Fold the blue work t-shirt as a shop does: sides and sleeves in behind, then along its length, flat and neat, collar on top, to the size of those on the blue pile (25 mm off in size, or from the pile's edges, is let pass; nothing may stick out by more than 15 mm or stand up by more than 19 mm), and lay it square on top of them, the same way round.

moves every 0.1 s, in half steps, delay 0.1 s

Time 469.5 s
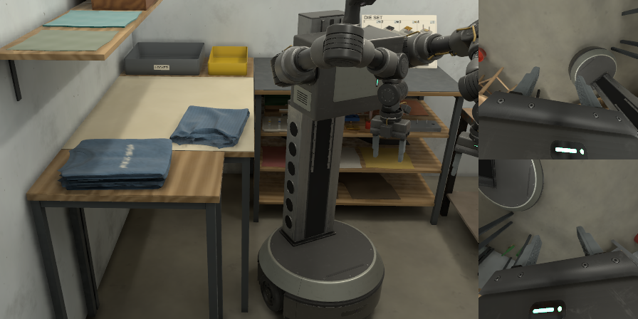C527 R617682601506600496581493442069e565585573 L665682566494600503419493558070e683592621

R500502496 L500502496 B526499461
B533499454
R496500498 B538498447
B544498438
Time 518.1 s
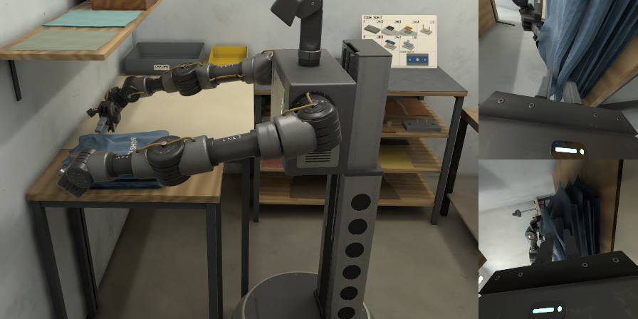C527 R374685655487527405499596528021e452645693 L376685596480527594500596473022e455646528

R500500500
hold
hold
hold
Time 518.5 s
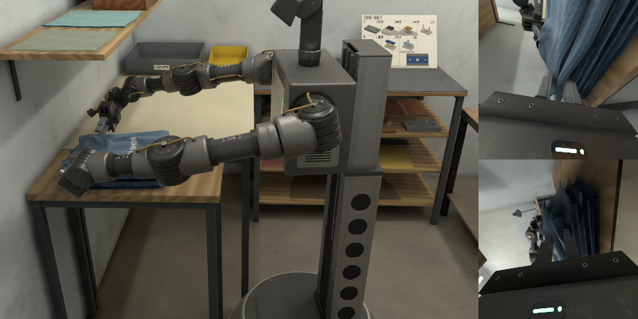C527 R374685655487527405499596528021e452645693 L376685597480527594500596473022e455646528

hold
R499496511500500500507 L503500499500500500495
R499492520500502500513 L503498499500500500490
R499492526 L501500498
R500496533502504501506 L501502498500500500490
R499492530505502504500 L500506500500500500494
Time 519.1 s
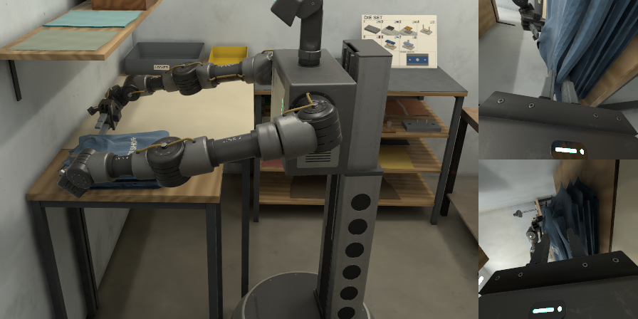C527 R373684659486527405499596528040e452645693 L376685596480527594501596473011e455646527

R498484528506500510500 L501506498500500500494
R500484518506498514500 L501504498
R500486509506496516500
R498488508505494518500
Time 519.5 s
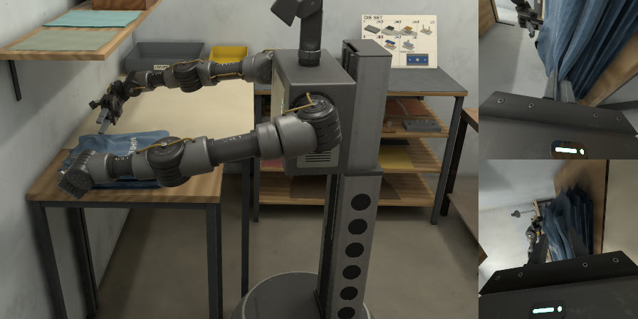C527 R373681663484530406492595531040e454642698 L376686596480527594500596473007e455647528

R498486508507494519500
R499484506507494521500
R500484504507494523500
R500486504507492523500
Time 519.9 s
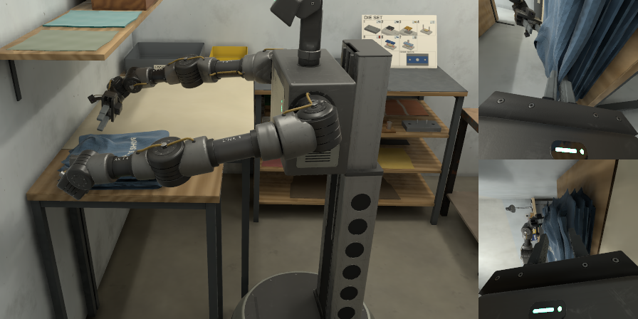C527 R373678665484532407478591535040e455639701 L376686596480527594501596473007e455647528

R500484504508490524500
R498484504509488527500
R499484502509488527500
R501484498509488528500
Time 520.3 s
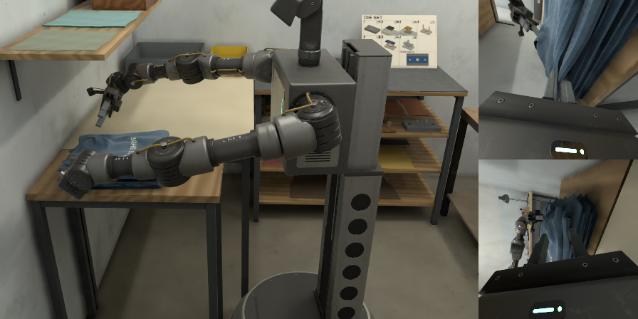C527 R373676666485535407460583538040e455636703 L376686596480527594500596473007e455647528

R500482496510486529500
R501484494512484530500
R501482489513482533500
R500484487513480533500
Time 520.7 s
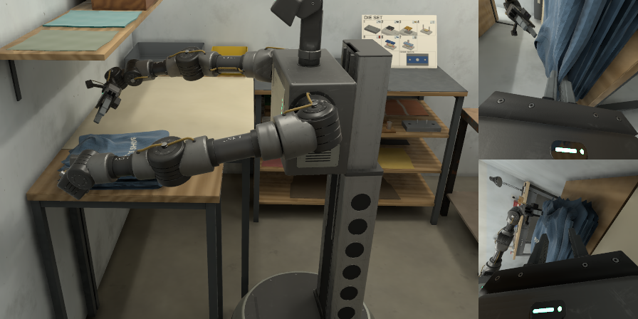C527 R373672665486539409440570539040e455632704 L376686596480527594500596473007e455647528

R501484485513478533500
R502486481514478531500
R502488481514478531500
R501490479514478531500
